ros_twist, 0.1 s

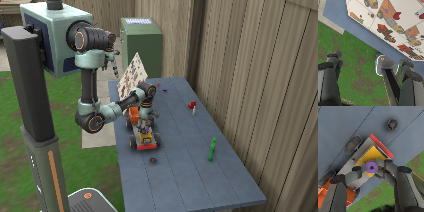R 335 -251 917, 0 0 -100, -96 -27 0, 17, tips 0 -17 144, 12 18 146, -12 16 145. L 515 335 990, 0 0 -100, 0 -100 0, 126, tips 0 75 145, 12 -74 147, -12 -74 147. Base. Camera -454 -1174 1778, 59 62 -51, 74 -67 4

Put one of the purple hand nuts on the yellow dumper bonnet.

right_twist: {linear: {x: 0.000, y: 0.000, z: 0.000}, angular: {x: 0.00, y: 0.00, z: 0.09}}
right_gripper: {position: 0.002}
right_thumb: {thumb_x: 0.000, thumb_y: -0.090, thumb_z: 0.040}
right_index: {index_x: 0.000, index_y: 0.085, index_z: 0.035}
right_middle: {middle_x: 0.000, middle_y: 0.070, middle_z: 0.020}
left_twist: {linear: {x: 0.000, y: 0.000, z: 0.000}, angular: {x: 0.00, y: 0.00, z: 0.00}}
left_gripper: {position: 0.126}
left_thumb: {thumb_x: 0.000, thumb_y: 0.000, thumb_z: 0.000}
left_index: {index_x: 0.000, index_y: 0.000, index_z: 0.000}
left_middle: {middle_x: 0.000, middle_y: 0.000, middle_z: 0.000}
cmd_vel: {linear: {x: 0.000, y: 0.000}, angular: {z: 0.00}}
